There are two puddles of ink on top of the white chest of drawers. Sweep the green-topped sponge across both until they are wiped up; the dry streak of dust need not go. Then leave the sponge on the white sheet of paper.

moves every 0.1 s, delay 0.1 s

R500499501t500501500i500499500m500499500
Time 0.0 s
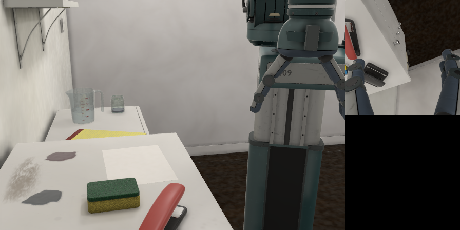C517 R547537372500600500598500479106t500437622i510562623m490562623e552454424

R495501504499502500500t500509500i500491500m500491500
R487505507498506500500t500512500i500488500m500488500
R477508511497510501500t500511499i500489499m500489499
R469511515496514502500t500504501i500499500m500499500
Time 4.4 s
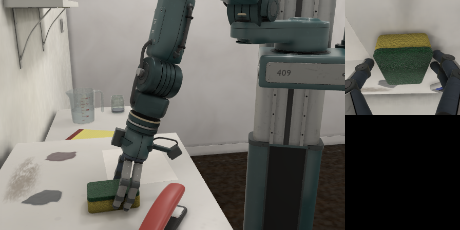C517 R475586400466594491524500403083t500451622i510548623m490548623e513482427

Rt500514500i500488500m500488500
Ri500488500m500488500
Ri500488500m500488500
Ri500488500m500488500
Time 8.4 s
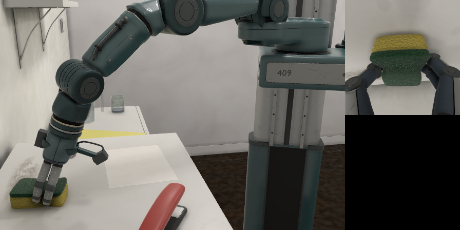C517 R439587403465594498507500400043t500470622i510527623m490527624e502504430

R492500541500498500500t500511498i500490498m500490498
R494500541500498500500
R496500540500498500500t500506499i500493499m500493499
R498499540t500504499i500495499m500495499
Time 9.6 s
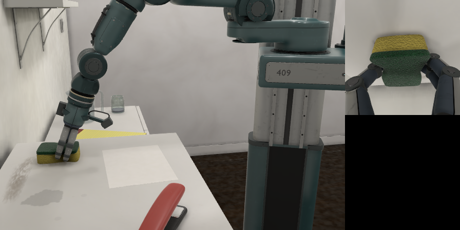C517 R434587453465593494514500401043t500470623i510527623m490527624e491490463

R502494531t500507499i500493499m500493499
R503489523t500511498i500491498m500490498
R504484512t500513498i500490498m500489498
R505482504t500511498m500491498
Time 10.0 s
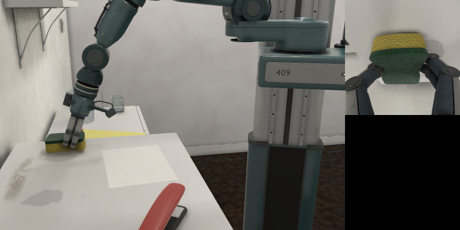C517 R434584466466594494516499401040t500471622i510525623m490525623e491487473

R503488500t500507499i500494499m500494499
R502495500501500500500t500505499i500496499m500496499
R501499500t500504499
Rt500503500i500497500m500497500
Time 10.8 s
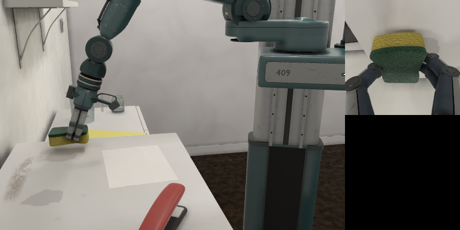C517 R437580465466594494518500402042t500469623i510526624m490526624e493482474

R540498481500492500500t500504499m500496499
R545498479500491500500t500506499i500496499
R548497478500490500500t500509499i500493499m500493499
R549497477500490500500t500512498i500491498m500491498
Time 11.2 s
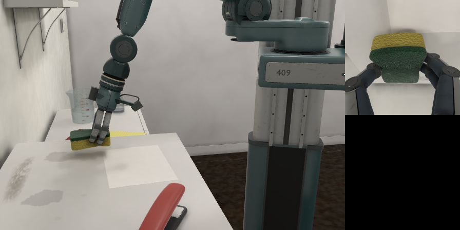C517 R454579457466594490529500404044t500468623i510527624m490526624e498475471

R548497477500490500500t500513498i500490498m500490498
R546498478500491499500t500510498i500492498m500492498
R542500480500491499500t500506499i500495499m500495499
R532508485499493500500t500504499i500496499m500496499
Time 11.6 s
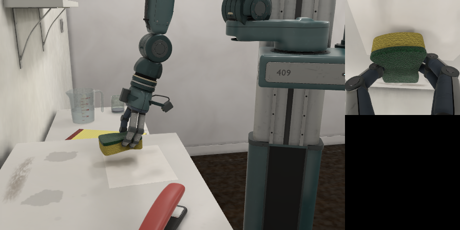C517 R474578448468594486542500409038t500472622i510524623m490524623e505470464

R521515490499496500500i500497499m500497499
R511518495500498499500t500503499
R505516498i500497500m500497500
R501509500t500504500
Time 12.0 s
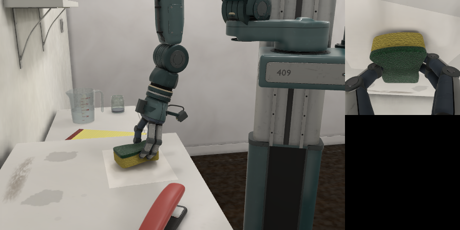C517 R482584444469594483548500412041t500470622i510525623m490525623e506473457

R501502500t500506499i500495499m500495499
Rt500509499i500493499m500493499
Rm500492498
Rt500510499i500493499
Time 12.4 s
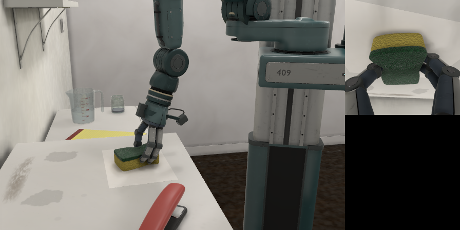C517 R482586444470594483548500412042t500470622i510526623m490526624e505475457

Rt500507499i500494499m500494499
R500500499t500506499i500495499m500496499
Rt500504499i500496499
Ri500497499m500497499
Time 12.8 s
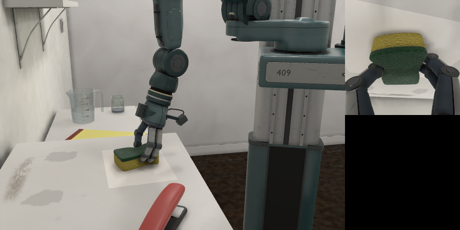C517 R482586444470594483548500412040t500471622i510525623m490525623e505475457

Rt500504499
hold
Rt500507499i500494499m500494499
Rt500505500i500496500m500496500
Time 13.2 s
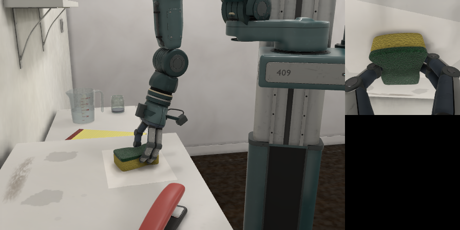C517 R482586444470594483548500412043t500469622i510526623m490526623e505475457

Rt500497500i500506500m500505500
Rt500488500i500516500m500515500
Rt500486499i500518499m500517499
Rt500488499i500515499m500516499
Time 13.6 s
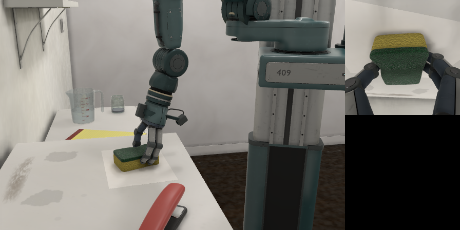C517 R482586444470594483548500412060t500462623i510536624m490535624e505475457

Ri500508499m500509499
Rt500498500i500503500m500503500
hold
R501500500i500499500
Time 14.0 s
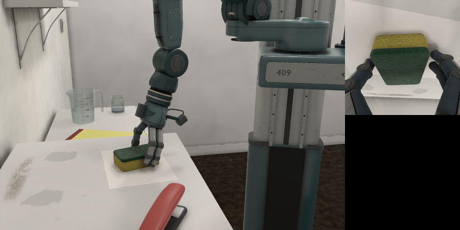C517 R482586444470594483548500412079t500453622i510546623m490546623e505475457

Ri500499500
R501495500
R501487500
R501477500
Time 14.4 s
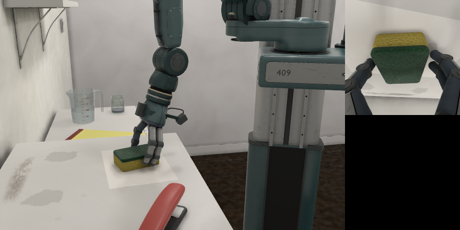C517 R482584444470594483548500412078t500454622i510545623m490546623e505475457

R501466500
R501460500
R501460500
R501466500
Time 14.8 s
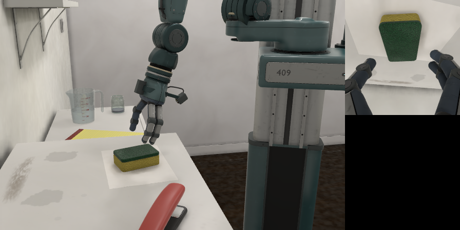C517 R482570444469594483548500412078t500454622i510545623m490546623e512463461

R501476499
R501486499
hold
hold
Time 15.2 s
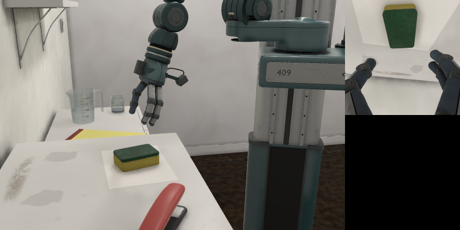C517 R482561444470594483548500412078t500454622i510545623m490546623e519455465

hold
hold
hold
hold
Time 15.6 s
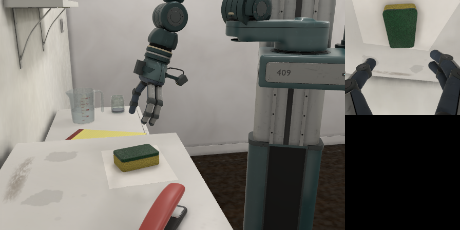C517 R482561444470594483548500412078t500454622i510545623m490546623e519455465

hold
hold
hold
hold
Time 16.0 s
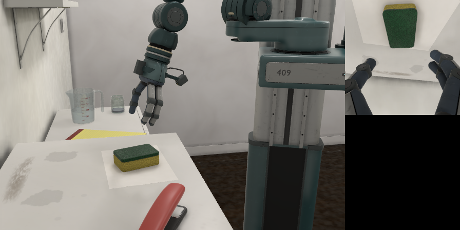C517 R482561444470594483548500412078t500454622i510545623m490546623e519455465

hold
hold
hold
hold
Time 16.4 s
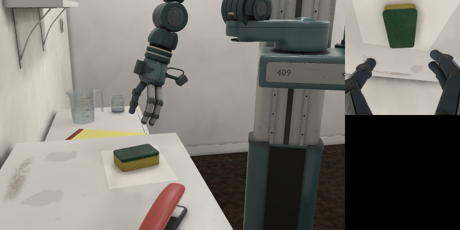C517 R482561444470594483548500412078t500454622i510545623m490546623e519455465

hold
hold
hold
hold
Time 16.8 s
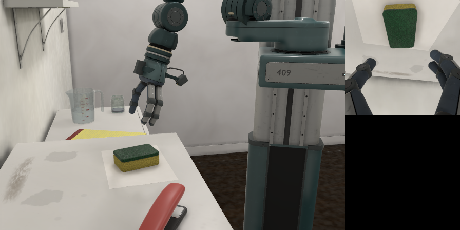C517 R482561444470594483548500412078t500454622i510545623m490546623e519455465

done
